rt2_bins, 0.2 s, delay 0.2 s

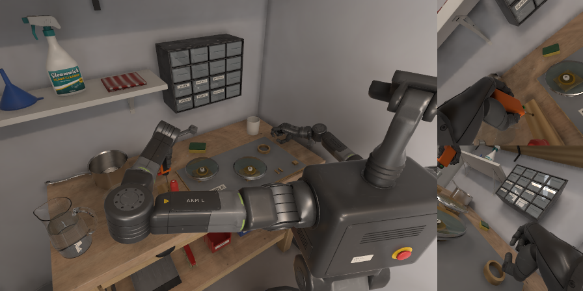R 656 -20 122, 33 59 -74, 37 64 67, 8, tips 18 30 106, 18 63 108, 6 43 74, -10 40 66, -21 39 60. L 407 517 237, 4 2 -100, -92 -40 -4, 36, tips 16 -21 124, 21 -72 126, 4 -72 125, -12 -71 121, -28 -87 110. Base. Camera -356 409 836, 81 -11 -58, -14 -99 -1

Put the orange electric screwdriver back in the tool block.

0 128 128 128 128 128 128 234 128 128 128 128 128 128 128 128 128 128 128 128 128 128 128 131 129 118 126 133 128 200 128 128 128 128 128 128 128 128 128 128 128 128 128 128 128 128 128 128
